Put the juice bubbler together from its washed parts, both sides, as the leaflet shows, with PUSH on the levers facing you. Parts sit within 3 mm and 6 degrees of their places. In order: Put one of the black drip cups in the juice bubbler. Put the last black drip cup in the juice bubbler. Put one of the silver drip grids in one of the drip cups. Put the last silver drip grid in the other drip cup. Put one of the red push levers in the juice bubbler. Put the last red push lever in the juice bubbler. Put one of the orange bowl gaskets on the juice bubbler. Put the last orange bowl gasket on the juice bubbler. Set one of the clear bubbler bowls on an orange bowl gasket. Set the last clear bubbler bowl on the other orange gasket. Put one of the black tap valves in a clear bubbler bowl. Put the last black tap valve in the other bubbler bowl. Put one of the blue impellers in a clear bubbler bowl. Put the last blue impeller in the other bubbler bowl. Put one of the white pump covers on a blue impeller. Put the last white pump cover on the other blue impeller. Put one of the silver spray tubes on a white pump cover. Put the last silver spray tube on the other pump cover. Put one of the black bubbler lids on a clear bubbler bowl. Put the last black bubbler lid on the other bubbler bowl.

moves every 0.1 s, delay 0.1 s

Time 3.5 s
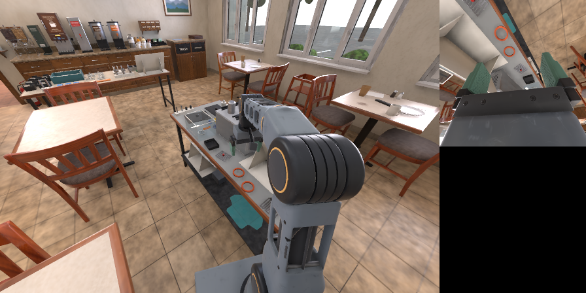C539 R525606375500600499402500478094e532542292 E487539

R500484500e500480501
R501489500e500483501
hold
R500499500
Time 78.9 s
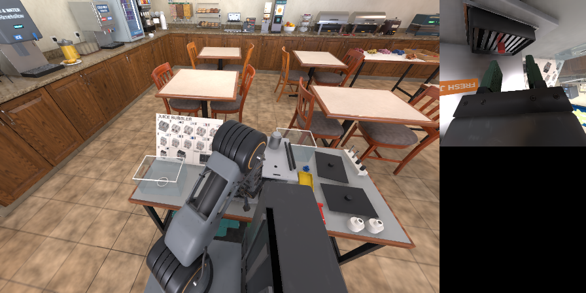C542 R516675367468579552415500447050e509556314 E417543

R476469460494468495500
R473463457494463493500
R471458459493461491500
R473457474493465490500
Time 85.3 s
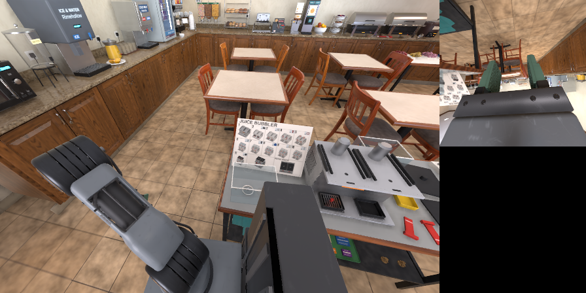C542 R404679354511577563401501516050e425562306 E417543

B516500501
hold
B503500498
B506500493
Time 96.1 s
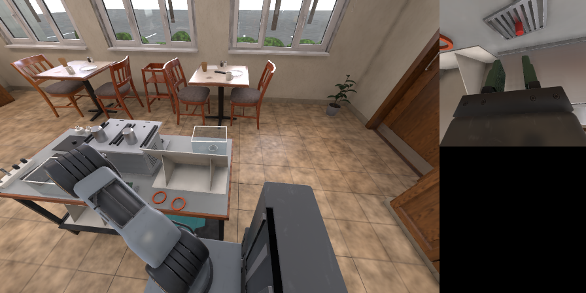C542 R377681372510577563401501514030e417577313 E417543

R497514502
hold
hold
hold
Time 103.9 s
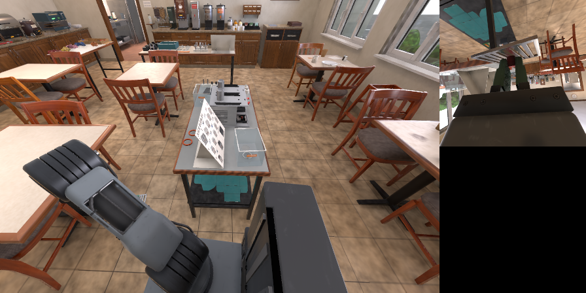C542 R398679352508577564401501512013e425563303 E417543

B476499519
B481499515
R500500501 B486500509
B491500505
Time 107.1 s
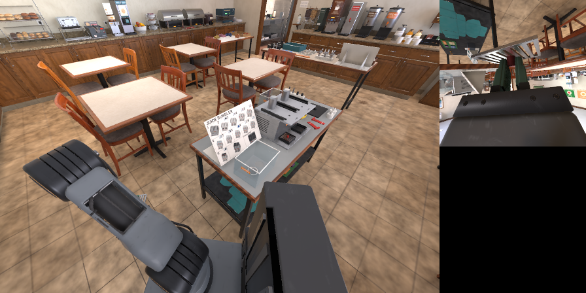C542 R398679352509576564401501512013e424563304 E417543

R500500500 B426494574
B427494572
B428495570
B429495570
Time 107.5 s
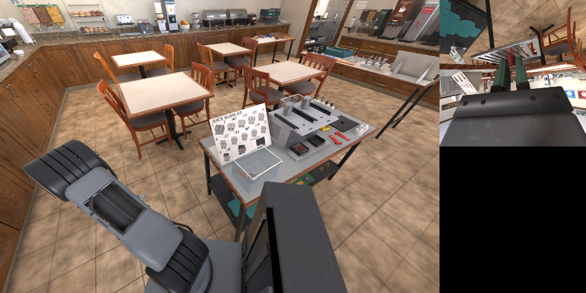C542 R398679352509576564401501512013e424563304 E417543

B431495568
B431495567
B435496562
B438496559
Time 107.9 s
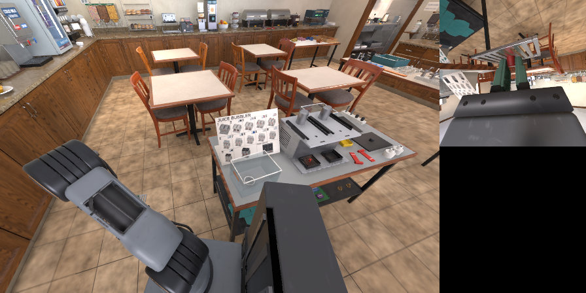C542 R398679352508576564401501512013e426563302 E417543

B440496557
B443497554
B447497549
R500500501 B452497546
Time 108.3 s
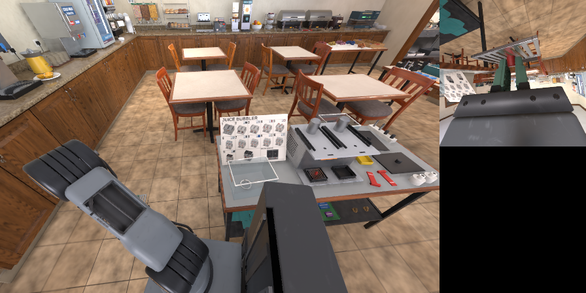C542 R397679352508576564401501512013e426563302 E417543

B456498541
B460498535
R500500501 B464499531
B469499528
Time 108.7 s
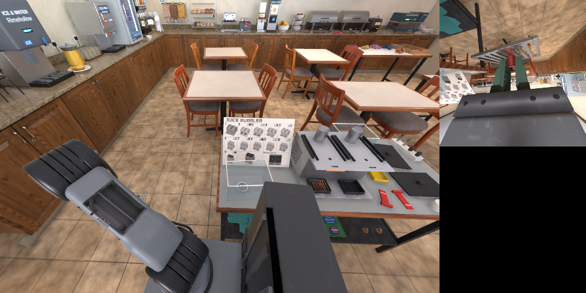C542 R398679352508577564401501512013e424563304 E417543

B474499522
B479499518
R500500501 B484500512
B490500507
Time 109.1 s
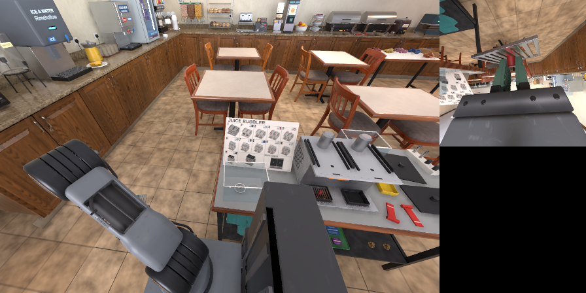C542 R398679352508577564401501512013e424563304 E417543

B495500504
hold
hold
B500500500
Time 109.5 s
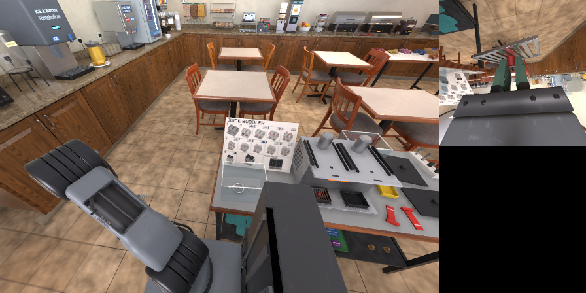C542 R398679352508577564401501512013e424563304 E417543

B499500500
B496500500
B491500501
B486500500
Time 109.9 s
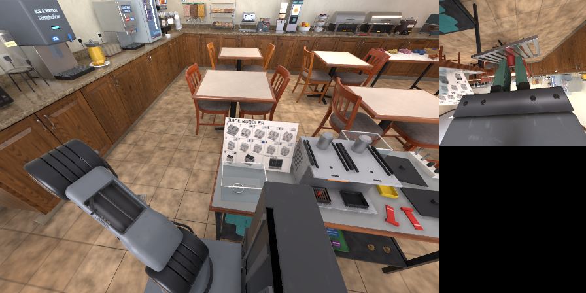C542 R398679352509577564401501512013e425563304 E417543

B482500498
B478500497
B473500497
B469500497
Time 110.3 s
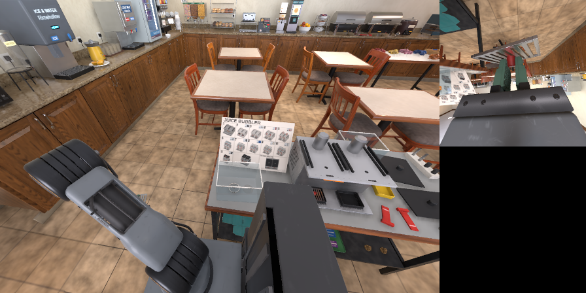C542 R398679352509577564401501512013e426563304 E417543

B464500496
B460501496
B457501497
B453501498
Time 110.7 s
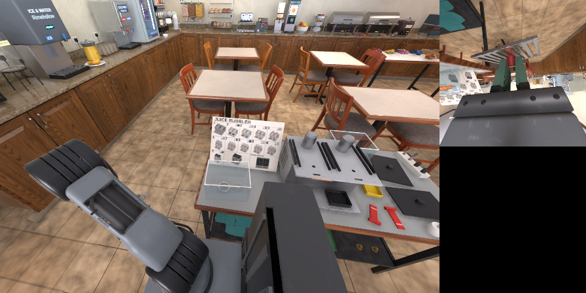C542 R398679352509577564401501512013e426563304 E417543

B449501500
B447501500
B444501501
B440500501
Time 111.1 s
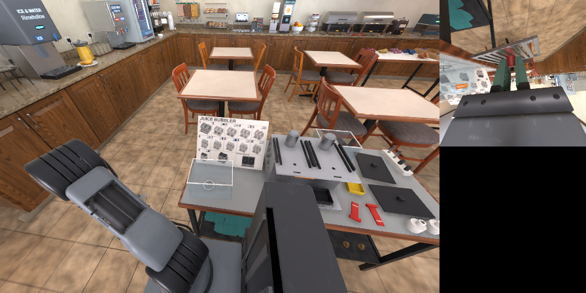C542 R398679352509577564401501512013e424563304 E417543

B437500501
B435500501
B433500500
B430500501
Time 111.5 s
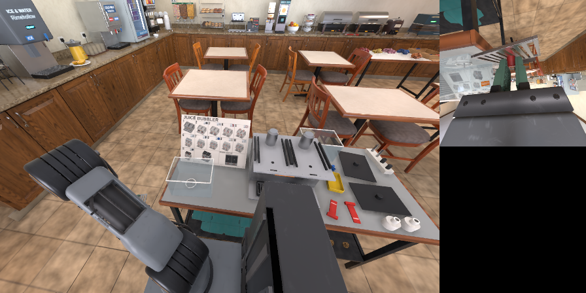C542 R398679352508577564401501512013e428563304 E417543

B429500501
B427500501
B426500500
B425500500
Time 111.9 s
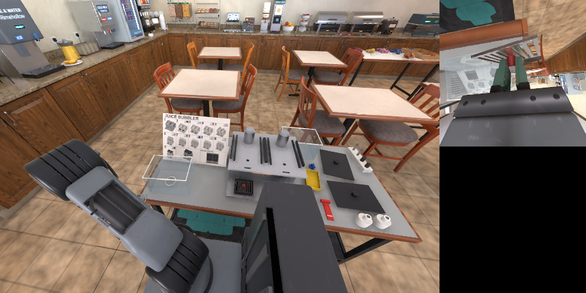C542 R398679352509577564401501512013e428563304 E417543

B425500500
B425500501
B424500501
B424500501
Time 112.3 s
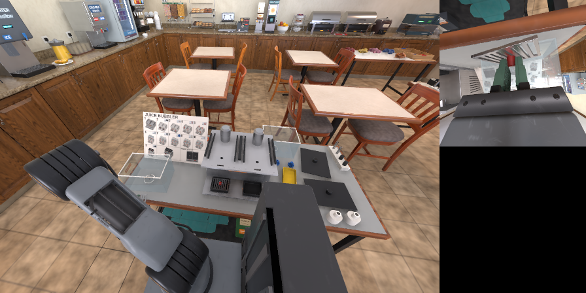C542 R398679352509577564401501512013e428563304 E417543

B425500500
B426500500
B426500500
B427500501
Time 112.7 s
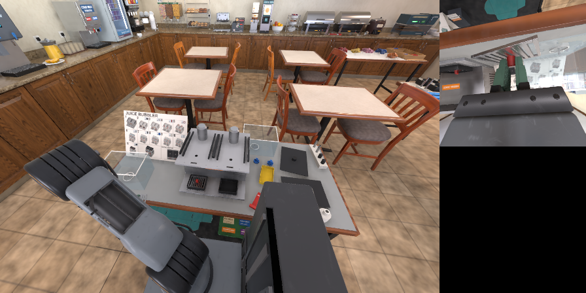C542 R398679352508577564401501512013e424563304 E417543

B430500501
B432500501
B434500500
B435500500
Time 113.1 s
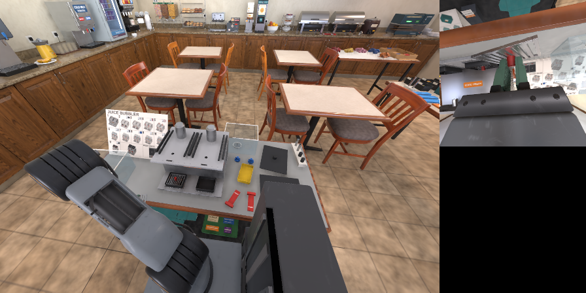C542 R398679352508577564401501512013e424563304 E417543

B438500500
B441500500
B444500500
B447500501
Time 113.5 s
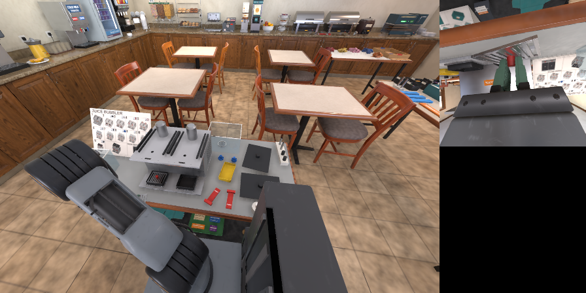C542 R398679352508577564401501512013e427563304 E417543

B451500501
B454500500
B458500500
B462500500
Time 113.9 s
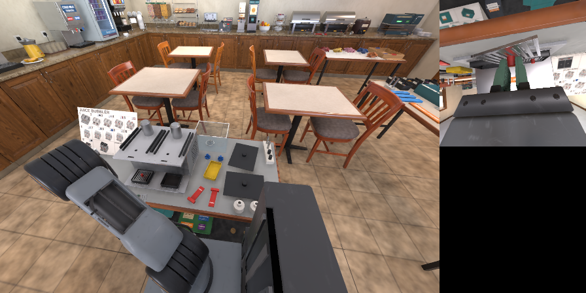C542 R398679352508577564401501512013e426563304 E417543

B466500500
B470500500
B474500500
B479500500
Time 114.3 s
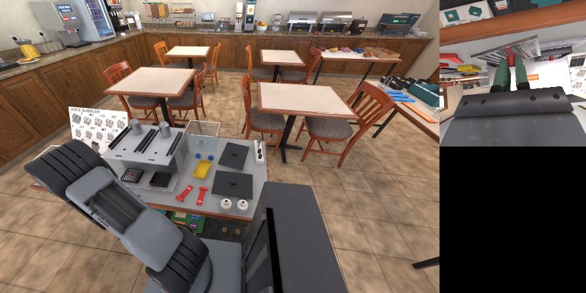C542 R398679352508577564401501512013e424563304 E417543

B483500500
B488500501
B492500501
hold
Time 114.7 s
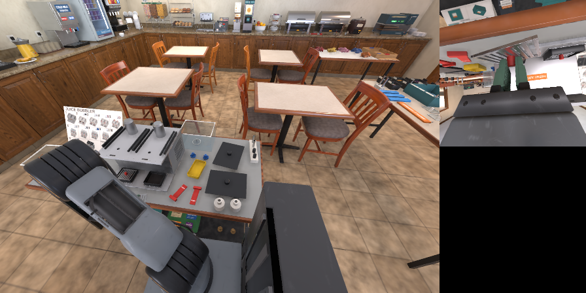C542 R398679352508577564401501512013e424563304 E417543

hold
hold
R502492500498501500500
R505485500496502501500
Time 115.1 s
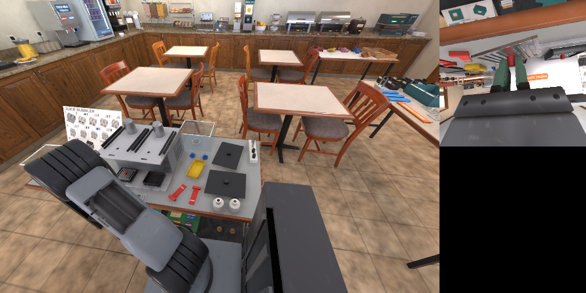C542 R398679352509577563401501513013e425562304 E417543

R510490502492504501500
R515499507490507501500
R516500516491510502500
R514498523495511501500
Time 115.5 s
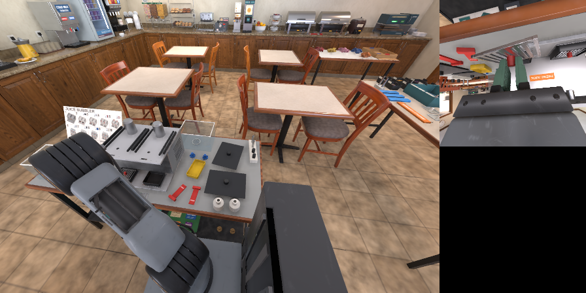C542 R403676354512584553402501520013e431558307 E417543

R507499526500510500500
R501501525504507499500
R497504520508504497500
R496507516510503497500
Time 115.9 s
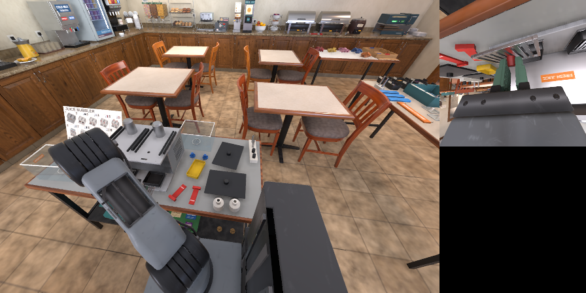C542 R405676366520582553406501533013e430562312 E417543

R497506524508503497500
R501503536505503498500
R505503545503503499500
R505503545501503500500
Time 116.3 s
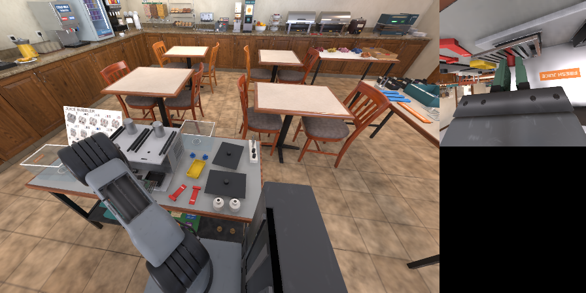C542 R405678377525577559407501538013e428569319 E417543

R504506535
R503508524500501500500
R502506511
R501502503
